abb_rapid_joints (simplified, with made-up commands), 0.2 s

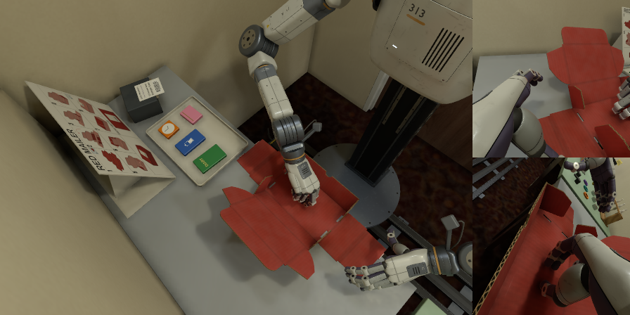R joints 34 36 -65 109 50 -52 -26, 437 -25 838, 21 1 -98, 12 99 3, 23, tips 15 30 123, 23 67 124, 6 69 125, -9 41 64, -21 40 58. L joints 31 73 -71 112 -17 0 128, 451 201 898, 4 -72 -69, -99 9 -14, 96, tips 15 36 107, 21 -129 107, 4 -130 108, -12 -131 105, -30 -124 85. Torso joints 765. Base. Camera 760 143 1725, -27 -39 -88, -74 67 -8
T_ROB_R: MoveAbsJ [33.8,35.6,-64.6,108.7,50.4,-51.5,-26.5], v10, fine, tool0;
T_ROB_R: g_MoveTo 23.2;
T_ROB_R: Set_thumb [14.6,29.8,123.0];
T_ROB_R: Set_index [23.0,66.6,123.9];
T_ROB_R: Set_middle [6.3,69.3,125.1];
T_ROB_R: Set_ring [-9.5,41.0,64.5];
T_ROB_R: Set_little [-20.8,39.5,58.3];
T_ROB_L: MoveAbsJ [30.9,72.8,-71.3,112.4,-16.8,0.4,127.8], v10, fine, tool0;
T_ROB_L: g_MoveTo 96.0;
T_ROB_L: Set_thumb [14.7,35.9,106.5];
T_ROB_L: Set_index [20.6,-129.4,107.0];
T_ROB_L: Set_middle [4.2,-130.0,108.3];
T_ROB_L: Set_ring [-12.4,-130.9,104.7];
T_ROB_L: Set_little [-30.4,-124.1,84.5];
Set_torso [764.9];
Set_base [0.0,0.0,0.0];

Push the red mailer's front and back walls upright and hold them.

T_ROB_R: MoveAbsJ [33.6,35.5,-65.1,107.2,50.3,-51.4,-27.2], v50, fine, tool0;
T_ROB_R: g_MoveTo 29.6;
T_ROB_R: Set_thumb [14.8,25.5,124.2];
T_ROB_R: Set_index [23.7,69.2,125.1];
T_ROB_R: Set_middle [6.3,69.4,125.1];
T_ROB_R: Set_ring [-9.5,40.9,64.6];
T_ROB_R: Set_little [-20.6,39.6,58.4];
T_ROB_L: MoveAbsJ [46.2,71.0,-85.9,107.1,-14.1,7.2,134.2], v400, fine, tool0;
T_ROB_L: Set_thumb [14.7,35.7,106.8];
T_ROB_L: Set_index [20.7,-129.4,106.9];
T_ROB_L: Set_middle [3.5,-129.9,108.3];
T_ROB_L: Set_ring [-12.3,-131.1,104.5];
T_ROB_L: Set_little [-30.5,-125.5,82.9];
Set_base [-0.1,0.1,0.0];
